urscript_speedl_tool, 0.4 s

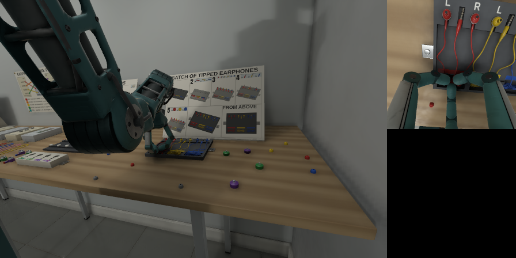R -151 245 562, 0 100 1, 75 1 -66, 8, tips 0 -12 136, 11 6 136, -11 6 136. Base. Camera 255, -3 30 95, 100 10 0

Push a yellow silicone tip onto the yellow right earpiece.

speedl(in_tool([0.002, 0.000, -0.008, 0.00, -0.01, 0.13]), a=5)
rq_move(237)
set_thumb([0.000, 0.000, 0.000])
set_index([0.000, 0.000, 0.000])
set_middle([-0.004, 0.001, 0.003])
set_base([0.000, 0.000, 0.000])
